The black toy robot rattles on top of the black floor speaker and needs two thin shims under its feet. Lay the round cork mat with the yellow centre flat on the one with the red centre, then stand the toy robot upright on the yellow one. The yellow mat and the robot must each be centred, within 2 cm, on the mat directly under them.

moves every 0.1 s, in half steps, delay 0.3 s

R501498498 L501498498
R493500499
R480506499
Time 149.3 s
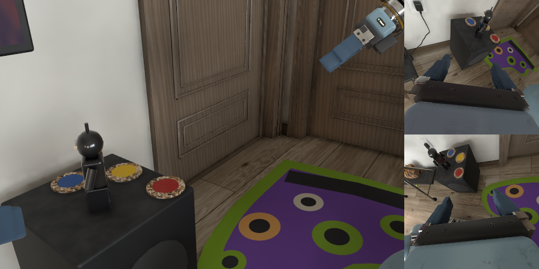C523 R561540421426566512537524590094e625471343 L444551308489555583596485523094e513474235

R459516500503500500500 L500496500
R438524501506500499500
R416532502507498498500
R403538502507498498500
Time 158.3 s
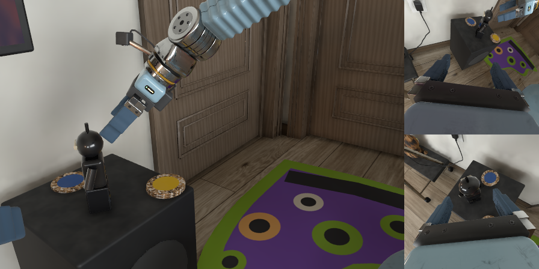C523 R454561398429571496494499600094e564486373 L444551308489555583596485523094e513474235

R500498500
hold
hold
R493508499
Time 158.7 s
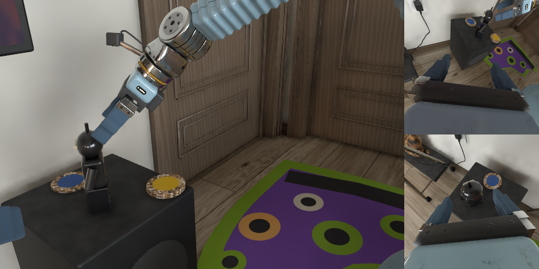C523 R451561398429571494491500600094e561488373 L444551308489555583596485523094e513474235

R478520498
R463536496
R455542495
R461538494
R473526496
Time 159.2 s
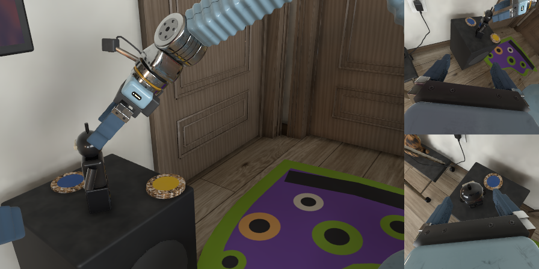C523 R448564397429571494491500600094e559490374 L444551308489555583596485523094e513474235

R487510497
R496502499
hold
R500498500500502500460
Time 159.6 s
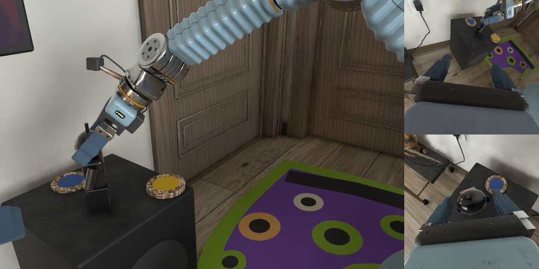C523 R441572397430571494491500600094e551496375 L444551308489555583596485523094e513474235

R502496501500502500460
R503496500500500500460
R503496500499500502460
R501496498499500502490
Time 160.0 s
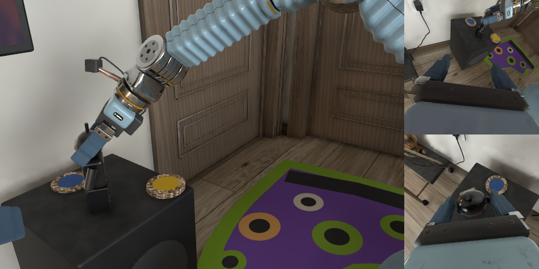C523 R440572397429571495492500600077e550497375 L444551308489555583596485523094e513474235

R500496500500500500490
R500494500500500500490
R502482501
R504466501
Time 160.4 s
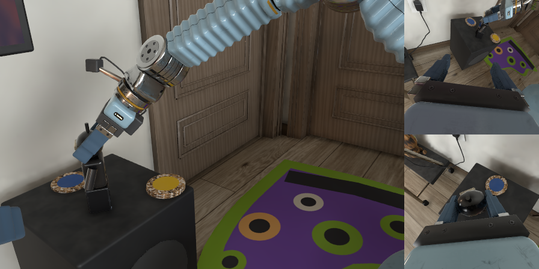C523 R440572396429570494492500600061e550497375 L444551308489555583596485523094e513474235

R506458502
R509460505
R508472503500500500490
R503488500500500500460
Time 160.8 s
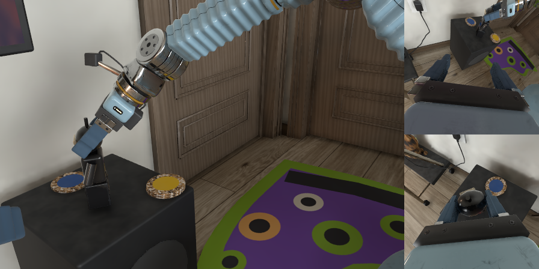C523 R440568396429570494492500600061e551496374 L444551308489555583596485523094e513474235

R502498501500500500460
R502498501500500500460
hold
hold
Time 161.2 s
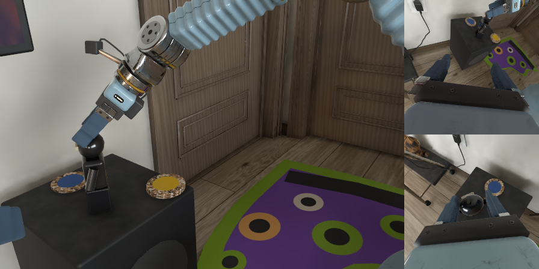C523 R441564397429570494492500600062e552493372 L444551308489555583596485523094e513474235

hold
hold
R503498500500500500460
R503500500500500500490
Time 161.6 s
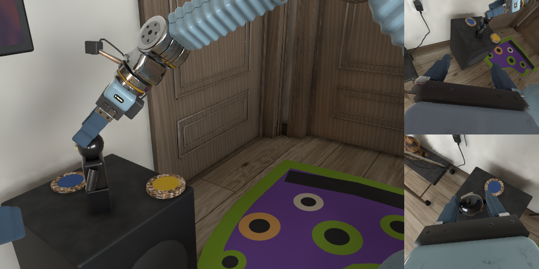C523 R441564397429570494492500600062e552494372 L444551308489555583596485523094e513474235

R502504501500500500540
R502504501500500500540
R500496500500500500532
hold
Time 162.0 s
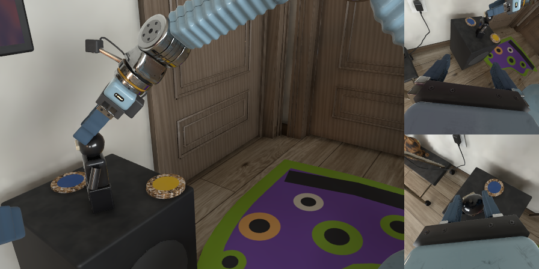C523 R442564397429570495492500600055e553493372 L444551308489555583596485523094e513474235

hold
hold
R503500500500498500500
R501506498500496500500
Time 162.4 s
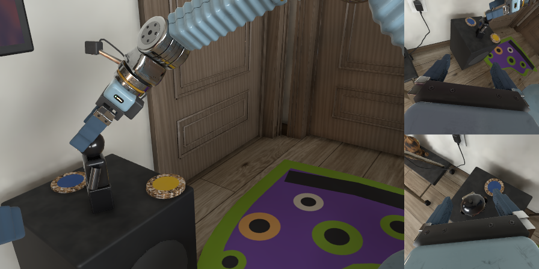C523 R441564397429571495492500600094e552494372 L444551308489555583596485523094e513474235

R501518496500492500500
R499528492500488500500
R498532493500490500500
R498524496
R501516498
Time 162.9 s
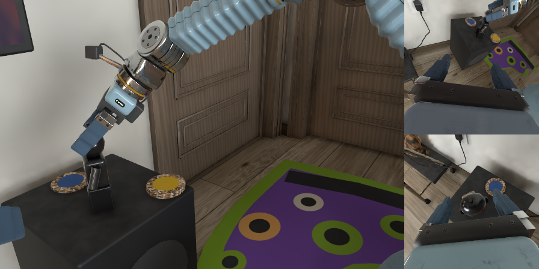C523 R441567396430571492488500599094e552495374 L444551308489555583596485523094e513474235

hold
hold
hold
R501496498500500500460
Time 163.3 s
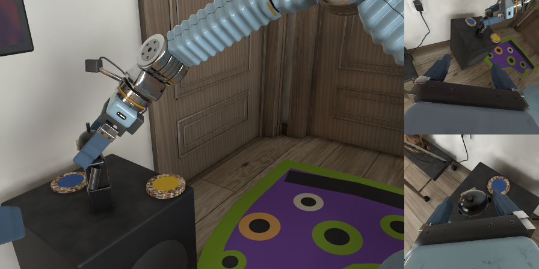C523 R441573396430571490485500599094e550498376 L444551308489555583596485523094e513474235

R501496498500500500460
R500496500499500502460
R502496501499500502460
R502498501500500500460
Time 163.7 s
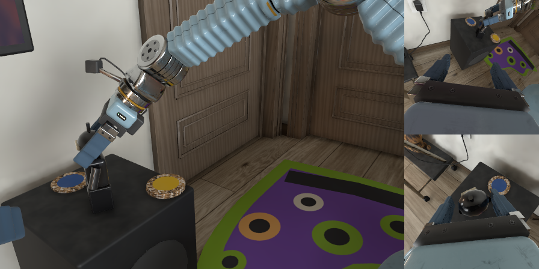C523 R441573396430571490485500599078e550498376 L444551308489555583596485523094e513474235

R502498501500500500490
R502490501500500500490
R503474500500500500490
R504460501
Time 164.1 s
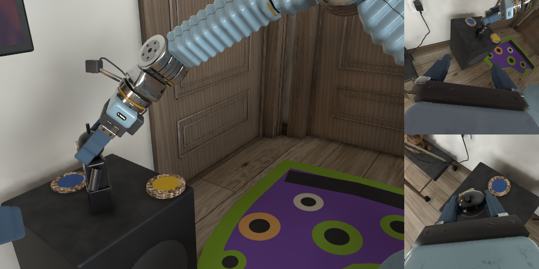C523 R441572396430571489485500599059e551498377 L444551308489555583596485523094e513474235

R507456501
R508466503
R505480504
R502492501
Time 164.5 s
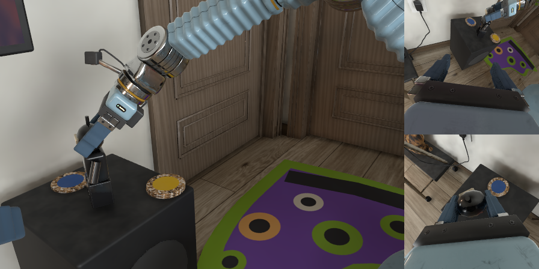C523 R441568396430571489485500599059e551496375 L444551308489555583596485523094e513474235

hold
hold
R513496506
R530496514
R557496528
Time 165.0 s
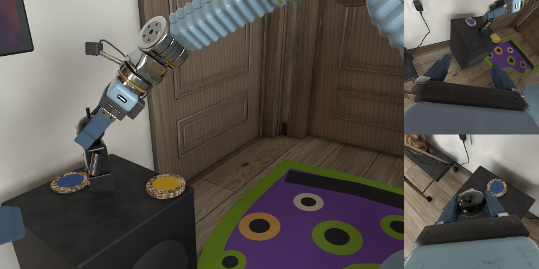C523 R442565396430571489485500599059e553495375 L444551308489555583596485523094e513474235

R578496537
R595494545
R601496547
R598502547500500500500
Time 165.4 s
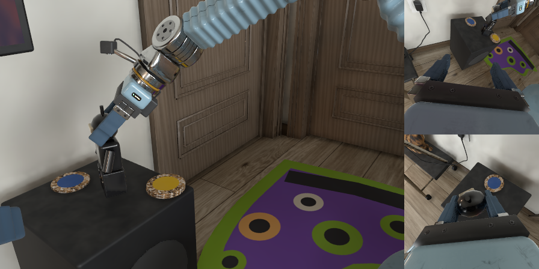C523 R450565400430570489485500599059e557492377 L444551308489555583596484523094e513474235

R583508540
R551518526
R521524509500500500535
R503520500
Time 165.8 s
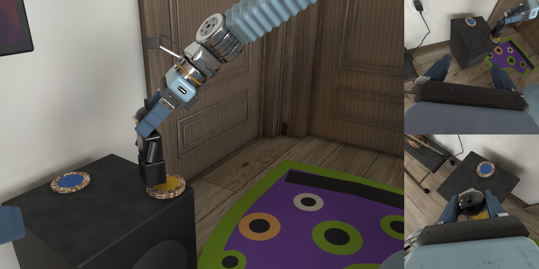C523 R469565409430570490485500599059e572487382 L444551308489555583596485523094e513474235

hold
hold
hold
hold
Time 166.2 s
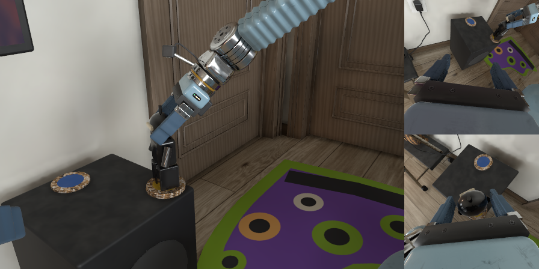C523 R473569411430570490485500599088e576488385 L444551308489555583596485523094e513474235

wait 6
R510488500
R520476503
R536458506
R548444507
R555426508
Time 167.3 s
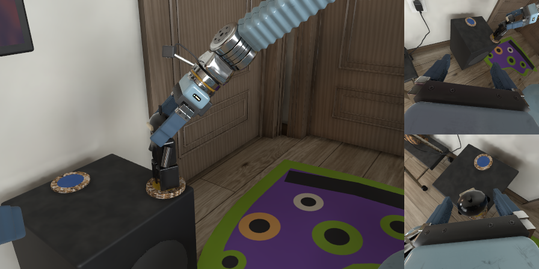C523 R474569411430570490485500599094e577487384 L444551308489555583596485523094e513474235

R552416508
R546414506
R539422506
R529438505
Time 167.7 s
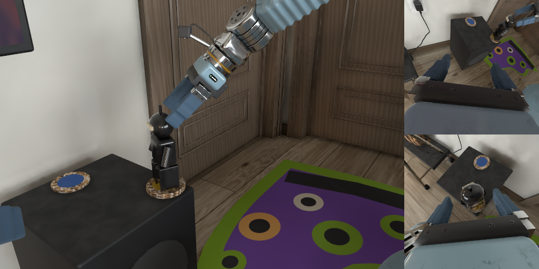C523 R483558412429570490485500599094e585482380 L444551308489555583596485523094e513474235

R519458502
R510478500
hold
hold
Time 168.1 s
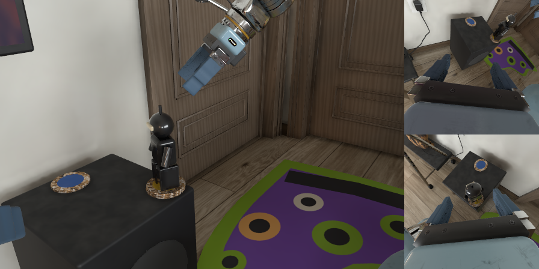C523 R491543413429570490485500599094e594478375 L444551308489555583596485523094e513474235

hold
hold
hold
hold
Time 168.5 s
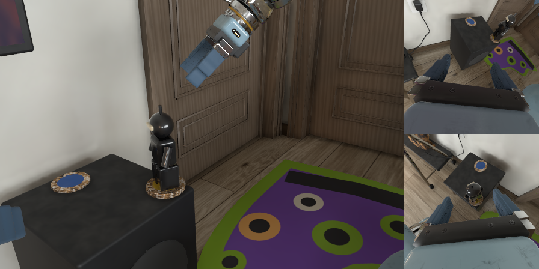C523 R492541413430570490485500599094e595477374 L444551308489555583596485523094e513474235

hold
hold
hold
hold
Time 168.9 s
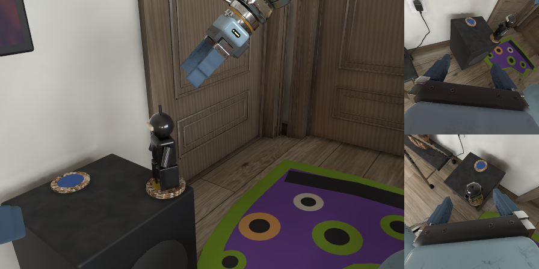C523 R492541413430570490485500599094e595477374 L444551308489555583596485523094e513474235

hold
hold
hold
hold
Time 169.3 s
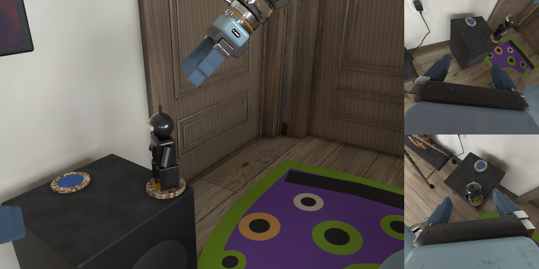C523 R492541413430570490485500599094e595477374 L444551308489555583596485523094e513474235

done
